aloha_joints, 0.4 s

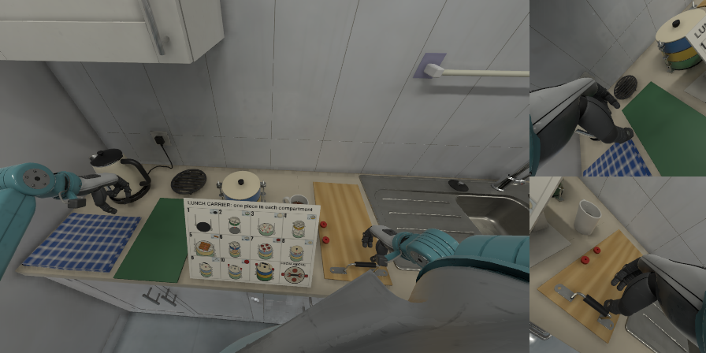R joints -57 29 30 131 23 -54 36, 181 -447 139, -8 4 -100, 87 -48 -9, 31, tips 15 24 125, 24 69 125, 6 70 125. L joints 53 24 -33 68 52 -69 -17, 609 208 262, 0 -1 -100, -82 57 0, 30, tips 15 -16 124, 15 -78 125, 6 -44 74. Torso joints 475. Base. Head -26 45. Camera 98 -35 722, 64 -31 -70, -44 -90 0
[0.926, 0.424, -0.579, 1.185, 0.915, -1.211, -0.296, 0.31, 0.015, -0.016, 0.124, 0.015, -0.078, 0.125, 0.006, -0.044, 0.074, -0.990, 0.513, 0.518, 2.295, 0.394, -0.937, 0.630, 0.32, 0.015, 0.024, 0.125, 0.024, 0.069, 0.125, 0.006, 0.070, 0.125, 0.475, 0.000, 0.000, 0.000, -0.451, 0.782]

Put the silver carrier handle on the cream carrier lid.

[0.925, 0.425, -0.579, 1.186, 0.915, -1.212, -0.295, 0.31, 0.015, -0.016, 0.124, 0.015, -0.078, 0.125, 0.006, -0.044, 0.074, -0.989, 0.449, 0.458, 2.235, 0.336, -0.854, 0.595, 0.32, 0.015, 0.024, 0.125, 0.024, 0.069, 0.125, 0.006, 0.070, 0.125, 0.475, 0.000, 0.000, 0.000, -0.449, 0.782]
